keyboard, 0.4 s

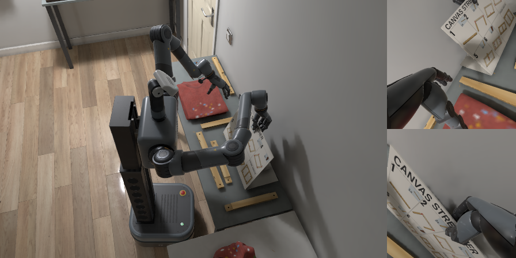R 356 1310 1013, -33 89 -32, 86 42 29, 0, tips 17 37 123, 24 51 124, 6 49 124, -13 47 121. L 174 1403 1345, 0 100 -1, -97 0 23, 96, tips 17 13 122, 29 -106 123, 6 -107 125, -18 -107 121. Base. Camera 1575, 1 79 61, 100 -2 0

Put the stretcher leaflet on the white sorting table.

R> a2 r25 s15
